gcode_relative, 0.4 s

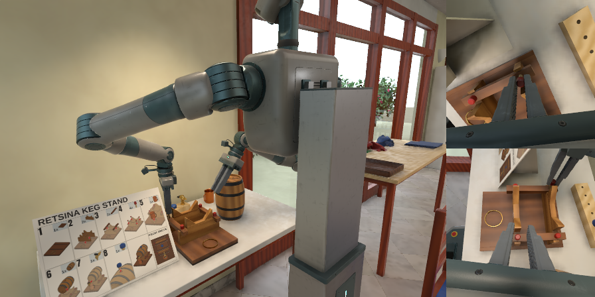R 394 47 219, 10 57 -82, 98 -17 0, 25. L 517 227 129, -1 0 -100, 95 -31 0, 14. Base. Camera -463 671 636, 77 -60 -21, -62 -78 -3

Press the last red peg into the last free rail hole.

T2 G91 G1 X-0.1 Y0.5 Z-9.6 A0.0 B0.0 C0.0 S0.0
